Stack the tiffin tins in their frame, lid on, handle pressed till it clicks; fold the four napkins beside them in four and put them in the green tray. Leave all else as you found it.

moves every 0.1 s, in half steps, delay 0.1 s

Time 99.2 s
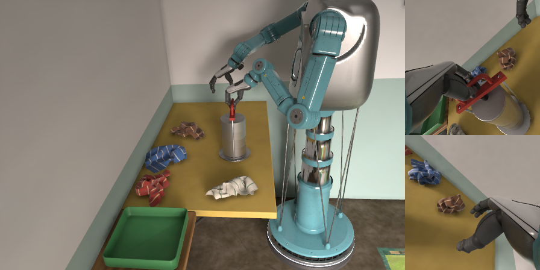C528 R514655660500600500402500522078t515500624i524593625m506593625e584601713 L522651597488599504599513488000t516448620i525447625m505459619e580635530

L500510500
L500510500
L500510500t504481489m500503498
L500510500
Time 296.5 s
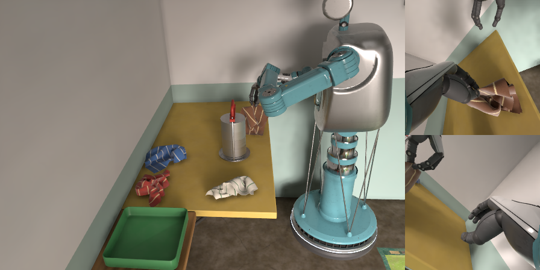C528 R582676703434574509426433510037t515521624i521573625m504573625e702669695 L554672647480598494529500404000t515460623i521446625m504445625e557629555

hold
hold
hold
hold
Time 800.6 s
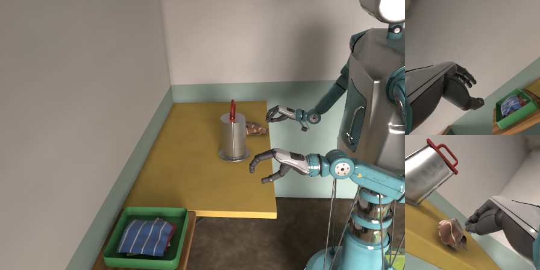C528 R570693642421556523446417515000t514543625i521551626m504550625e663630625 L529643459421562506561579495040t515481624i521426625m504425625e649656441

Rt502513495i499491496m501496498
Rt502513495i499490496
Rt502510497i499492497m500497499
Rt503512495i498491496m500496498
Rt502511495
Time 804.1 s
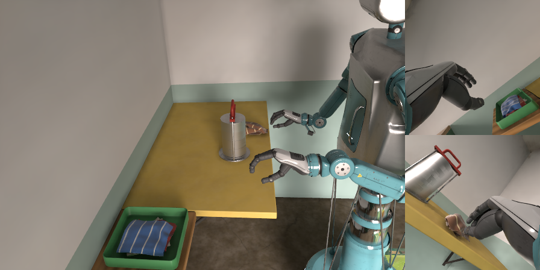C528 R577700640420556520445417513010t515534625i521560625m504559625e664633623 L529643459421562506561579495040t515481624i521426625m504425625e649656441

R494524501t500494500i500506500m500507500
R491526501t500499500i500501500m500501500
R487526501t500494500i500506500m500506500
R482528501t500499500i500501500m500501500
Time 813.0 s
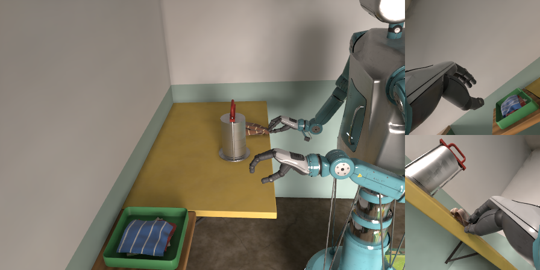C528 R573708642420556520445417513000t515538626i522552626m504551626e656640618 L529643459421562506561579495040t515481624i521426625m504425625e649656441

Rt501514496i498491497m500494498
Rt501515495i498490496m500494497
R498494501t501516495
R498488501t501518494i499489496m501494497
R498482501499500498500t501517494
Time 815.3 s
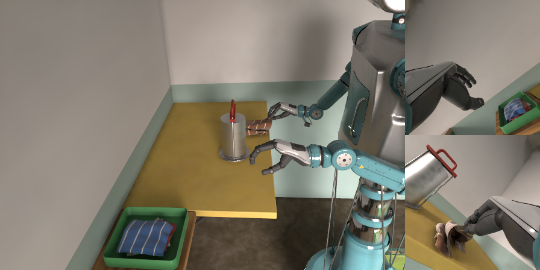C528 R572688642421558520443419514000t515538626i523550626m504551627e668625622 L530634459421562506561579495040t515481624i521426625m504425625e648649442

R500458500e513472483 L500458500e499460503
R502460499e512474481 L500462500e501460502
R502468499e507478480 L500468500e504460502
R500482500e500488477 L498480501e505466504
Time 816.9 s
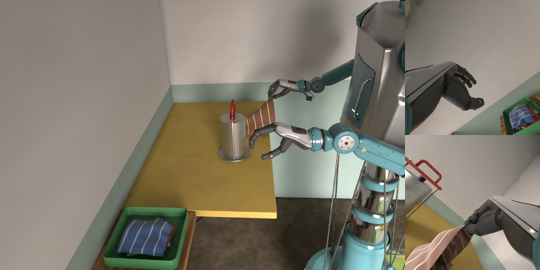C528 R573659643430569517433427517000t515538626i523550626m504551627e682609618 L529622459421562506561579495040t515481624i521426625m504425625e649636443

R502426499498500492500
R502428496500498496500
R504430491499496498500
R504432486498496497500
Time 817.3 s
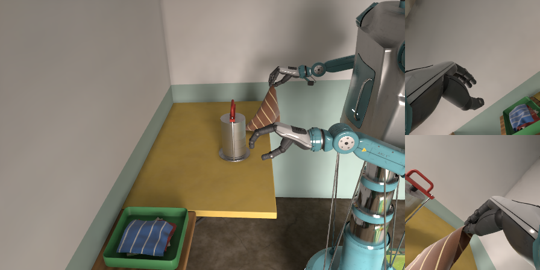C528 R573643642433573516429431517000t515538626i523550626m504551627e689607614 L529622459421562506561579495040t515481624i521426625m504425625e649636443

R505436481498494497500
R504442472499492498500
R502454460500490500500
R494478443501490502500
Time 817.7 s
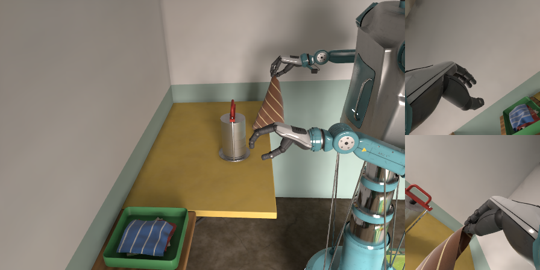C528 R574630637434574512427433514000t515538626i523550626m504551627e692607610 L529622459421562506561579495040t515481624i521426625m504425625e649636443

R490502427499490503500
R487514419499490503500
R489516418499490503500
R487514419499492503500
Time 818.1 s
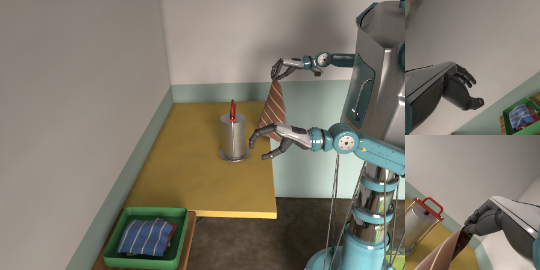C528 R572631621432573508427432509000t515538626i523550625m504550627e693613604 L529622459421562506561579495040t515481624i521426625m504425625e649636443

R487514419501492502500
R487512419501492502500
R487510419499492503500
R486506422498492501500
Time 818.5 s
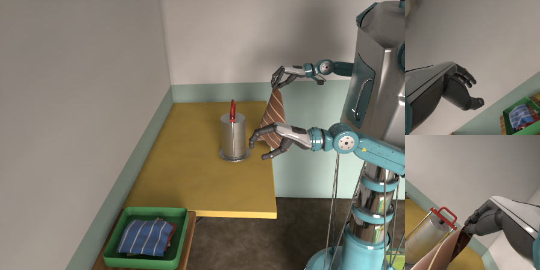C528 R569633604431572504428431504000t515538626i523550625m504550627e691620592 L529622459421562506561579495040t515481624i521426625m504425625e649636443

R486504425500492500500
R482498427500492500500e479528445
R479496429500492500500e476524459
R477494430500490500500e474518480
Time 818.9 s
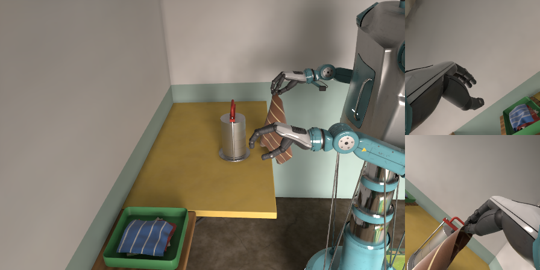C528 R566634587431572501428431501000t515539626i523549625m504550626e687627580 L529622459421562506561579495040t515481624i521426625m504425625e649636443

R475492434500490500500e473516493
R471490436498490501500e467516496
R469490435497492499500e463518496
R467488436500492500500e457518498
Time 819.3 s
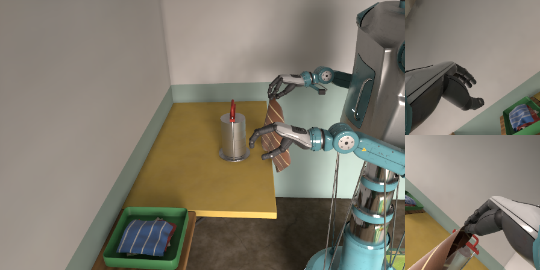C528 R560632573430572496428430496000t514539626i523549625m504550626e681631577 L529622459421562506561579495040t515481624i521426625m504425625e649636443

R466486439500492500500e453520500
R465484441e450518502
R464482447500496500500e446516504
R466480455500494500500e445514502
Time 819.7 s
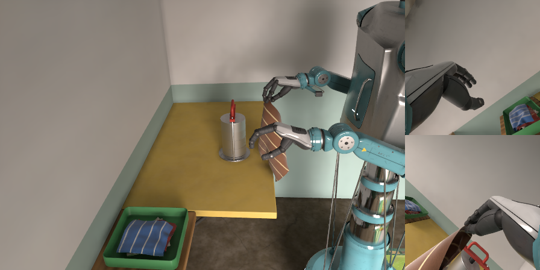C528 R552629560431572493428431493000t514539626i523548625m504550626e671635576 L529622459421562506561579495040t515481624i521426625m504425625e649636443

R468476461e444512503
R468472465e440510505
R467470468499498498500e437506507
R467468471501496497500e432504510
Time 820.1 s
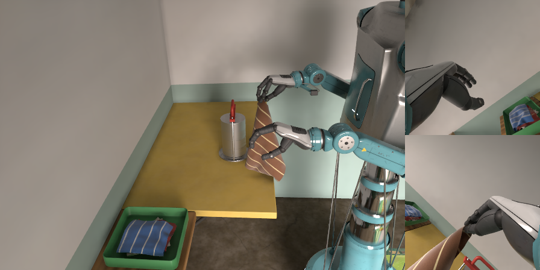C528 R545624551431572491428431492000t514539626i523548625m504549626e659638576 L529622459421562506561579495040t515481624i521426625m504425625e649636443

R469464474e429500514
R468462477e428498515
R466462478499498498500e426492516
R466462478e423488515
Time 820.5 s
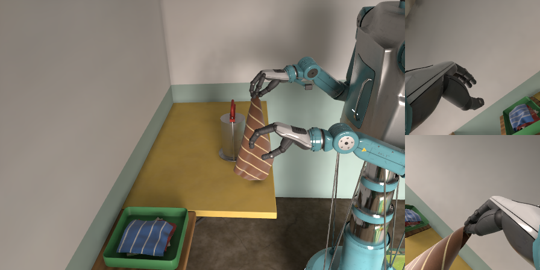C528 R538616546432573491428432490000t514539626i523548625m504549626e644638579 L529622459421562506561579495040t515481624i521426625m504425625e649636443

R468462482501500497500e426484516
R474468487e438484513
R481476491e457486509
R491488496
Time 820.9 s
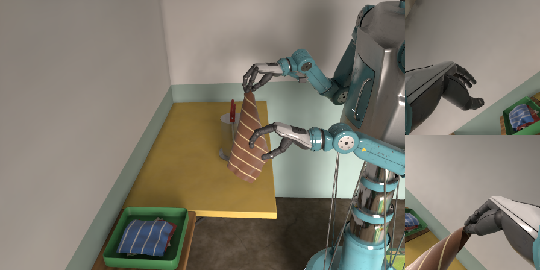C528 R531609543434574491427433490000t514539626i523548625m504549626e629635582 L529622459421562506561579495040t515481624i521426625m504425625e649636443

R497494499
hold
hold
hold
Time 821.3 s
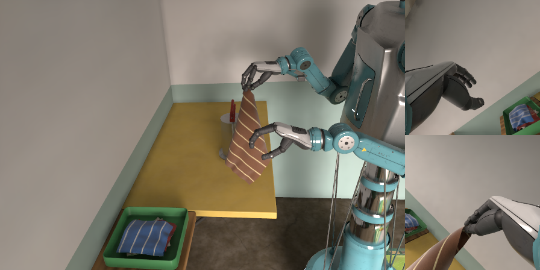C528 R531608542434574490427433490000t514539626i523548625m504549626e626634583 L529622459421562506561579495040t515481624i521426625m504425625e649636443

hold
hold
hold
R500500500499500498500
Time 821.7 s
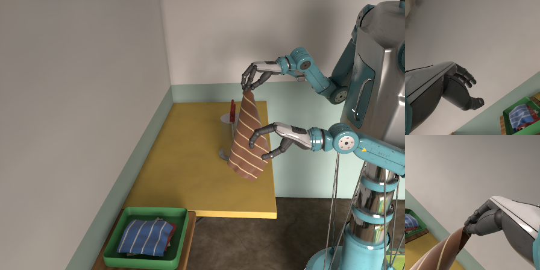C528 R531608542434574490427433490000t514539626i523548625m504549626e627634583 L529622459421562506561579495040t515481624i521426625m504425625e649636443

hold
hold
hold
hold
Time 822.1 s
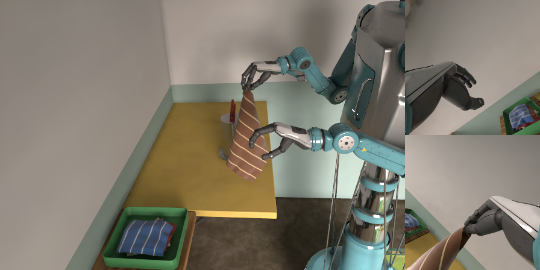C528 R531608542434575490426433490000t514539626i523548625m504549626e626634583 L529622459421562506561579495040t515481624i521426625m504425625e649636443

hold
hold
hold
hold
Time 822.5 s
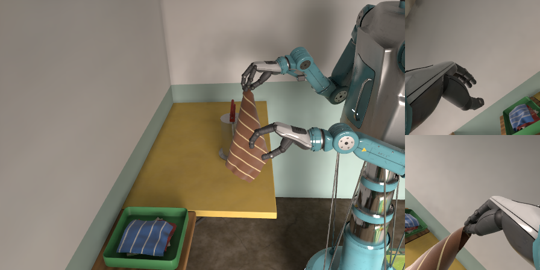C528 R531608542434575490426433490000t514539626i523548625m504549626e626634582 L529622459421562506561579495040t515481624i521426625m504425625e649636443

hold
hold
hold
hold
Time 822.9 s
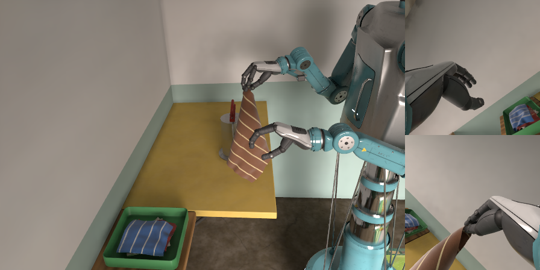C528 R531608542434575490426433490000t514539626i523548625m504549626e626634582 L529622459421562506561579495040t515481624i521426625m504425625e649636443

hold
hold
hold
hold
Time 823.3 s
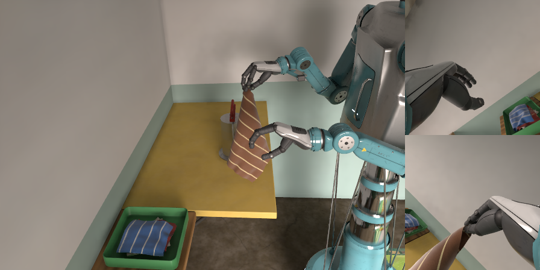C528 R531608542434575490426433490000t514539626i523548625m504549626e626634582 L529622459421562506561579495040t515481624i521426625m504425625e649636443

hold
hold
hold
hold
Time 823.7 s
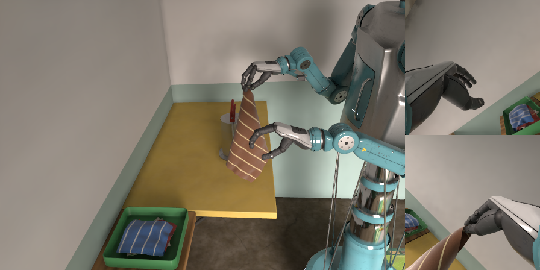C528 R531608542434575490426433490000t514539626i523548625m504549626e626634582 L529622459421562506561579495040t515481624i521426625m504425625e649636443

hold
R498500497506500503500
R497500495511500507500e496494514
R495500491515500510500
R496500489518498510500
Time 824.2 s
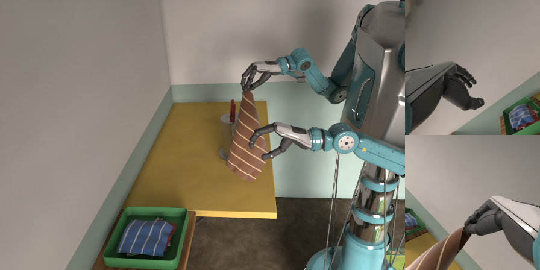C528 R530608542432573493428432487000t514539626i523548625m504549626e626634584 L529622459421562506561579495040t515481624i521426625m504425625e649636443

R496502489521498511500
R496500489522500513500
R496500489519500512500
R496500489519500512500
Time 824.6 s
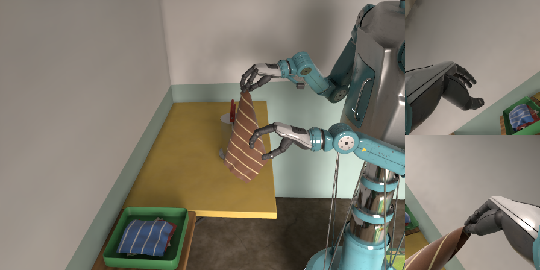C528 R529607540426568503434429477000t514539626i523548625m504549626e626633584 L529622459421562506561579495040t515481624i521426625m504425625e649636443

R496502489519500512500
R495500487521498511500
R495500487521498511500
R494500490519500512500
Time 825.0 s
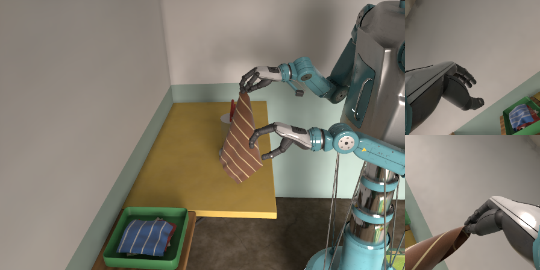C528 R528607538421560512440428466000t514539625i523548625m504549626e625633583 L529622459421562506561579495040t515481624i521426625m504425625e649636443

R494502490520500514500
R496502489522498513500
R496500489521498511500
R494500490519500512500
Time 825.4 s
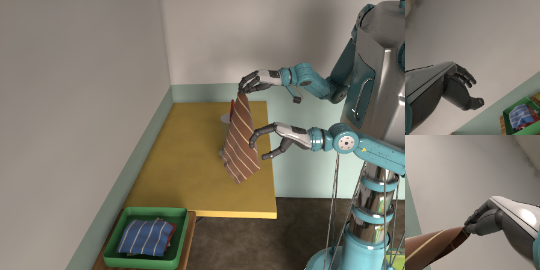C528 R526607535416550520447429454000t514539625i523548625m504549626e625634583 L529622459421562506561579495040t515481624i521426625m504425625e649636443

R494502490519500512500
R496502489521500511500
R495500491517500509500
R497500495511500507500
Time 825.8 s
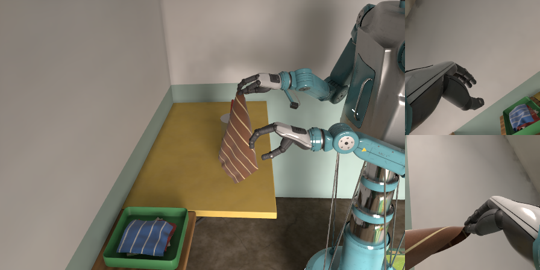C528 R525607533412539527453432444000t514540625i523548625m504549626e625633582 L529622459421562506561579495040t515481624i521426625m504425625e649636443

R499500498
hold
hold
hold
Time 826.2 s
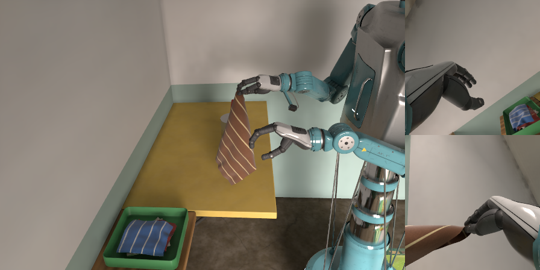C528 R525607533411535529455433441000t514540625i523548625m504549626e625633582 L529622459421562506561579495040t515481624i521426625m504425625e649636443

hold
hold
hold
hold
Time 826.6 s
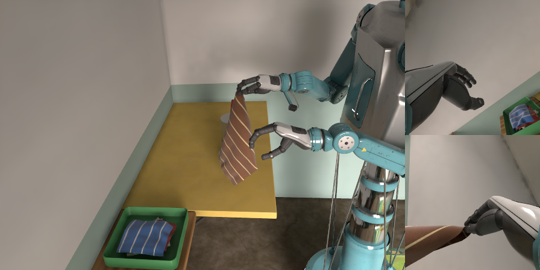C528 R525607533411535529455433441000t514540625i523548625m504549626e625633582 L529622459421562506561579495040t515481624i521426625m504425625e649636443

hold
hold
hold
hold
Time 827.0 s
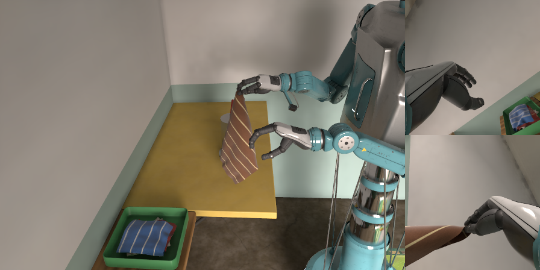C528 R525607533411535529455433441000t514540625i523548625m504549626e625633582 L529622459421562506561579495040t515481624i521426625m504425625e649636443

hold
hold
hold
hold
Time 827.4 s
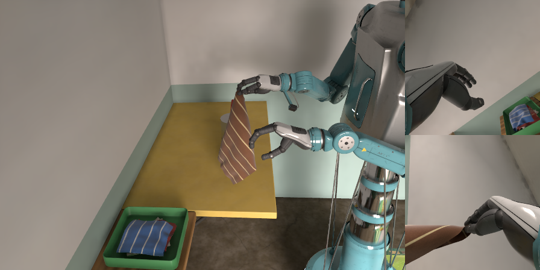C528 R525607533411535529455433441000t514540625i523548625m504549626e625633582 L529622459421562506561579495040t515481624i521426625m504425625e649636443

hold
hold
hold
hold
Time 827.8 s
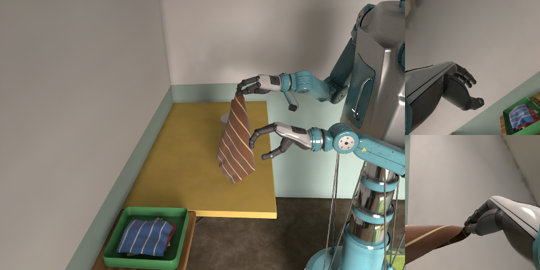C528 R525607533411535529455433441000t514540625i523548625m504549626e625633582 L529622459421562506561579495040t515481624i521426625m504425625e649636443

hold
hold
hold
hold
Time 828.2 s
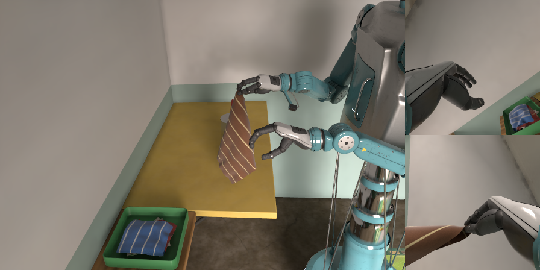C528 R525607533411535529455433441000t514540625i523548625m504549626e625633582 L529622459421562506561579495040t515481624i521426625m504425625e649636443

hold
hold
hold
hold
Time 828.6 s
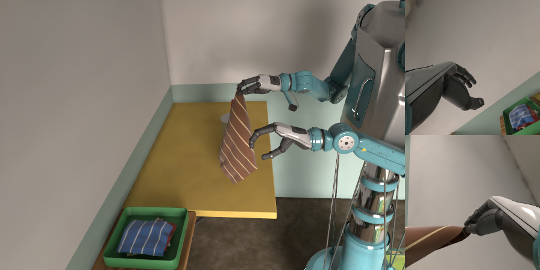C528 R525607533411535529455433441000t514540625i523548625m504549626e625633582 L529622459421562506561579495040t515481624i521426625m504425625e649636443

hold
hold
hold
hold
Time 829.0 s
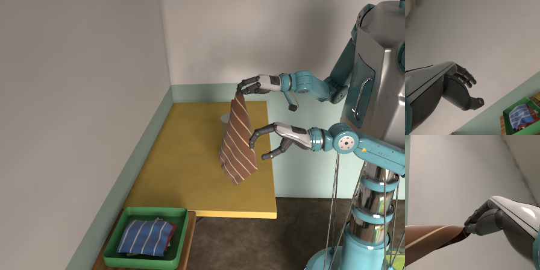C528 R525607533411535529455433441000t514540625i523548625m504549626e625633582 L529622459421562506561579495040t515481624i521426625m504425625e649636443

hold
hold
hold
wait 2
R483498503
